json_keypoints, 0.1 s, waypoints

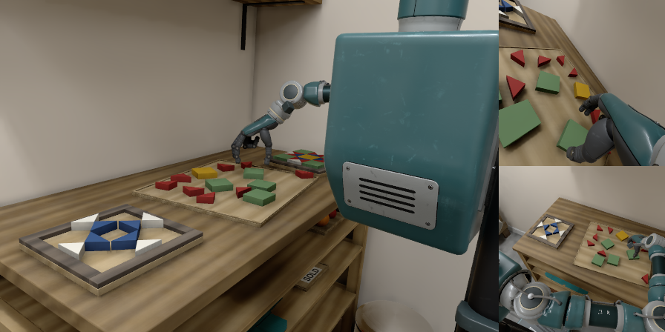R 592 -320 64, 1 1 -100, 78 62 2, 69, tips 15 5 125, 24 89 125, 6 89 126, -10 40 66, -21 39 60. Base. Camera -108 494 330, 64 -73 -26, -74 -67 5
{"arm": {"points": [590.0, -321.4, 184.3, 556.8, -347.2, 63.5, 626.5, -291.9, 65.2], "thumb": [14.6, 4.7, 124.7], "index": [23.6, 88.8, 125.4], "middle": [6.3, 88.7, 125.6], "ring": [-10.1, 40.1, 66.0], "little": [-21.2, 39.0, 59.5]}, "base": [0.0, 0.0, 0.000]}

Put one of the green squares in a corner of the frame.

{"arm": {"points": [593.8, -337.7, 173.1, 561.2, -363.8, 52.3, 630.1, -308.9, 53.9], "thumb": [14.7, 4.8, 124.8], "index": [23.6, 89.0, 125.4], "middle": [6.2, 88.9, 125.6], "ring": [-10.1, 40.3, 65.5], "little": [-20.8, 39.0, 59.6]}, "base": [0.1, 0.1, 0.000]}
